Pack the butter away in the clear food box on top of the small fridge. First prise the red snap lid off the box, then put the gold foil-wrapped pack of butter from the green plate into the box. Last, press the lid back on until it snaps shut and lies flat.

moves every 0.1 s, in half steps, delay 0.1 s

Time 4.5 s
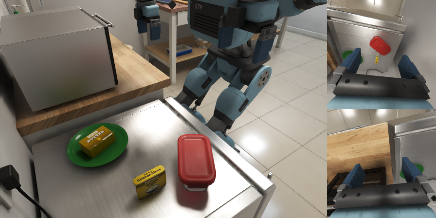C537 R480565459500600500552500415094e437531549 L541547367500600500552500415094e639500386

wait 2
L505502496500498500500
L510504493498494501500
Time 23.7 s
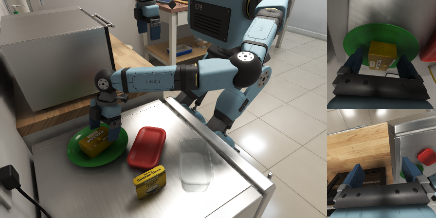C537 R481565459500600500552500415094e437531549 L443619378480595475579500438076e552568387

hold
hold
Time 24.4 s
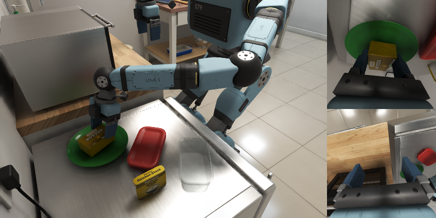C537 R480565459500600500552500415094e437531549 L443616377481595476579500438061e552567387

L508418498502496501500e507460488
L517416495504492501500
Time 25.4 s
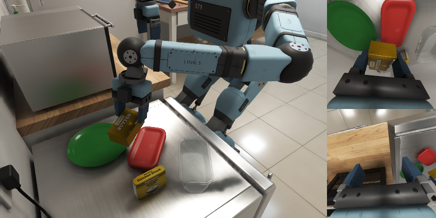C537 R480565459500600500552500415094e437531549 L477593365489599487593506464061e581558374

L603502462511478495500
L603500462511478495500
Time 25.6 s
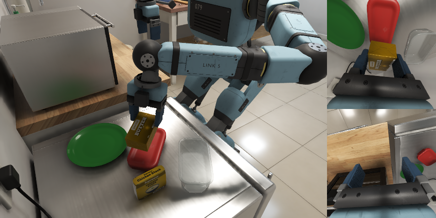C537 R480565459500600500552500415094e437531549 L488594361492599490596505473061e591558372

L600500465509478495500
L598500466509478495500
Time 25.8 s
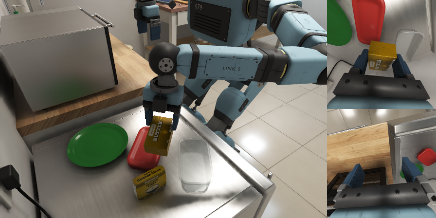C537 R480565459500600500552500415094e437531549 L496594358494600493598505479061e596557371

L587502471508478493500
L572502476508480493500
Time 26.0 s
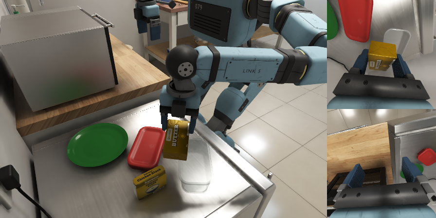C537 R480565459500600500552500415094e437531549 L507594354496600496599503487061e605557371

L547506483507484496500
L526508490505488496500
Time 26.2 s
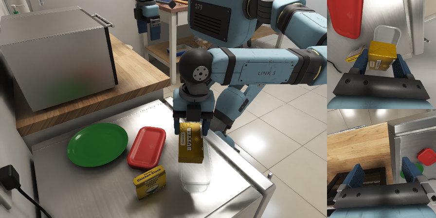C537 R481565459500600500552500415094e437531549 L514594351498600499600501494061e611556371

L511504496
hold
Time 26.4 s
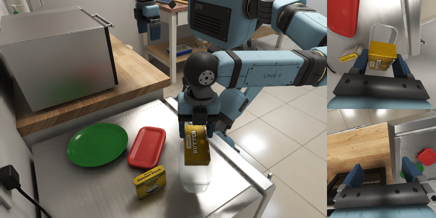C537 R480565459500600500552500415094e437531549 L516595351500600501600500498061e614556371

hold
hold
L502504499
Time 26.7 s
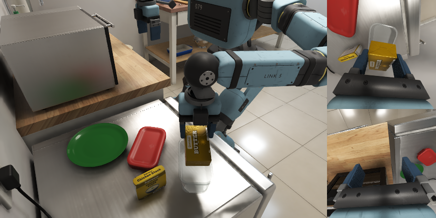C537 R481565459500600500552500415094e437531549 L516595351500600500600500498061e614556371

L502514501500502500500
L504526501
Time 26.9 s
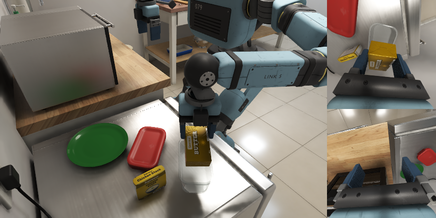C537 R480565459500600500552500415094e437531549 L516596351500600500600500498061e614557371

L502536501498502499500e504502501
L502542501
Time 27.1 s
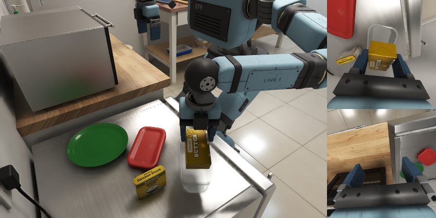C537 R480565459500600500552500415094e437531549 L517600351500600500600500497061e614557372

L500542500
L500542500
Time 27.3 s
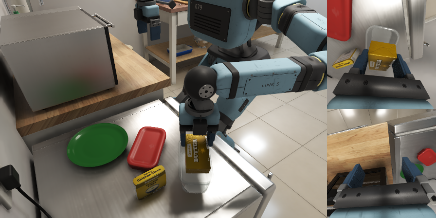C537 R480565459500600500552500415094e437531549 L517605351501600500600499497061e614558372

L500536500
L501528502
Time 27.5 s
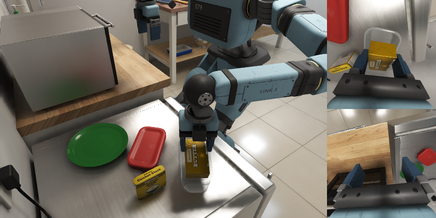C537 R480565459500600500552500415094e437531549 L517610351501600500600499497061e614560372

L500520500501500502510
L500512500
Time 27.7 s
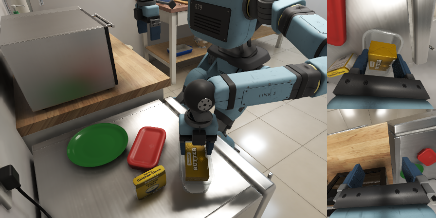C537 R480565459500600500552500415094e437531549 L517613351500600500600500497061e614561372

hold
hold
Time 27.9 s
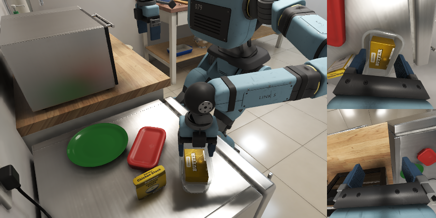C537 R481565459500600500552500415094e437531549 L517613351500600500600500497071e614561372

hold
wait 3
L497480503
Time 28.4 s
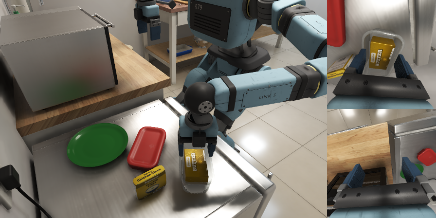C537 R480565459500600500552500415094e437531549 L517613351500600500600500497071e614561372

L490462507499502498474
L470458520499508498500
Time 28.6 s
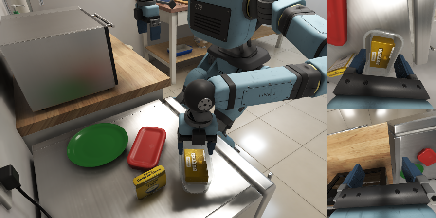C537 R481565459500600500552500415094e437531549 L516609352500600500600500496071e614560372

L447464533500512500460
L428480545500514500476e441500497
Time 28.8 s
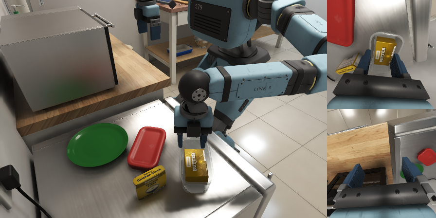C537 R481565460500600500552500415094e437531549 L510605355500600500600500492031e609560371

L420496552500516500500e427504499
L423504551500516500500
